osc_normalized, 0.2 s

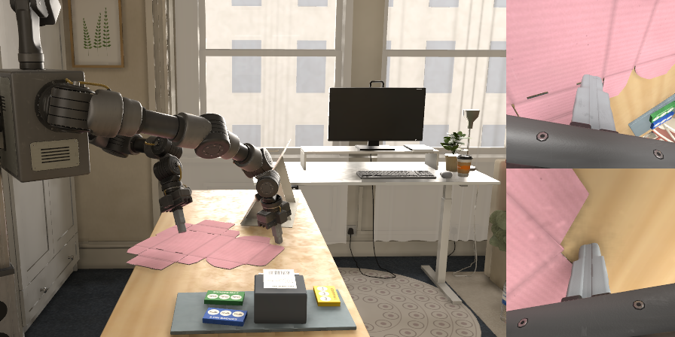R 728 -231 16, 26 5 -97, 96 9 26, 0. L 454 -71 63, -4 -50 -86, 27 -84 47, 0. Base. Camera -328 -1518 603, 58 79 -20, 80 -59 0

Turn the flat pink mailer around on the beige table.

[-0.081, 0.034, -0.009, 0.001, 0.015, -0.013, 1.00, 0.000, -0.001, -0.003, 0.000, 0.000, 0.000, 0.98, 0.000, 0.000, 0.000]
